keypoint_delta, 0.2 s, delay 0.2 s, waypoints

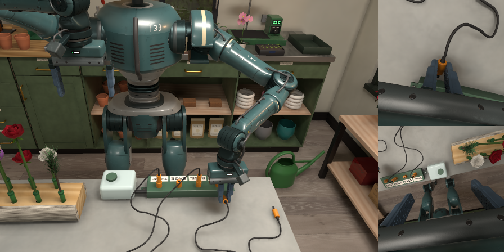R -239 333 630, 0 100 0, -100 0 -6, 110. L 137 674 605, 1 99 -13, -99 0 -12, 14. Base. Camera 1562, 2 56 83, 100 -4 0

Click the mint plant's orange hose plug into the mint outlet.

R500500500 L494453555523479429495479425 B499500500
